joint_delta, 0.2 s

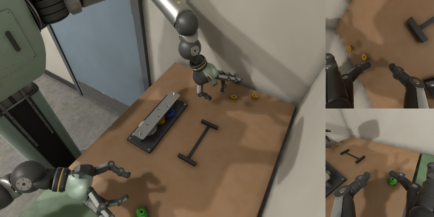R joints 6 32 -33 126 -16 -41 128, 547 -25 957, 75 54 -39, 58 -81 0, 44, tips 0 -32 145, 23 102 129, 0 30 147, -23 102 129. L joints 99 67 -114 99 -59 -24 167, 601 475 922, 43 22 -87, -55 -70 -45, 42, tips 0 31 145, 23 -101 130, 0 -29 147, -23 -99 132. Torso joints 748. Base. Camera 783 -139 1527, -39 53 -75, 83 55 -5

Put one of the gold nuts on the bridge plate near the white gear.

R500500500500500500500501t500500500m500500500r500500500 L491504508495509496536501t500500500i500498499m500500500r500496496 B500500500
